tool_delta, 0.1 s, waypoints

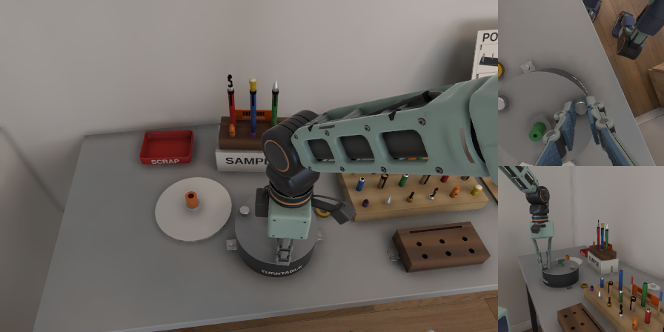R 52 606 318, -1 100 0, -9 0 -100, 19. Base. Camera 695, -1 76 65, 100 2 0

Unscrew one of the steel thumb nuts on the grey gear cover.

R500500500501501469481 B500500500
